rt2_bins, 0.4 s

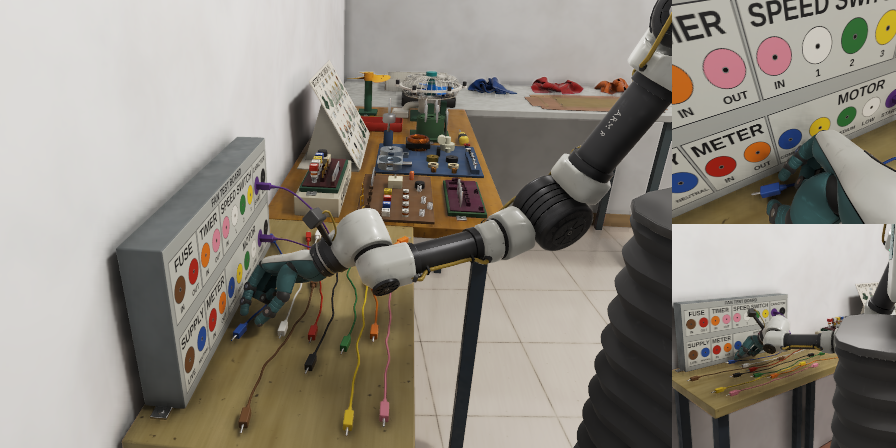R 573 -431 30, 67 25 -70, 35 -94 0, 12, tips 15 28 124, 15 67 125, 7 43 74, -10 40 66, -21 39 59. Base. Camera 753 303 532, -37 -83 -42, -91 41 0

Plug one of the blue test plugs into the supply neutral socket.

0 138 129 114 127 129 144 223 128 128 128 128 128 128 128 128 128 128 128 128 128 128 128 128 128 128
